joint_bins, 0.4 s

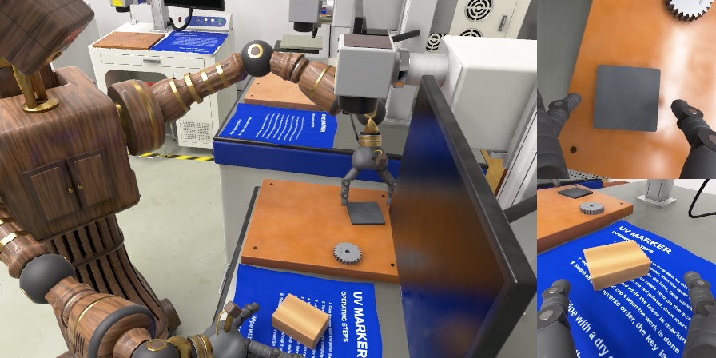R joints 63 -18 39 56 -76 11, 742 174 30, 11 93 -35, 99 -6 13, 126, tips 0 -76 145, 23 103 129, 0 74 147, -23 103 129. L joints -35 123 64 -19 59 -161, 591 621 43, 37 -27 -89, -60 -80 0, 104, tips 0 62 145, 23 -99 133, 0 -60 147, -23 -99 133. Torso joints 527. Camera 1080 -114 702, -64 51 -58, 62 79 1

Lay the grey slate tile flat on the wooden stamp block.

128 128 128 128 128 128 255 128 128 128 128 128 128 128 128 128 128 128 128 124 129 127 131 126 126 211 128 128 128 128 128 128 128 128 128 128 128 128 128
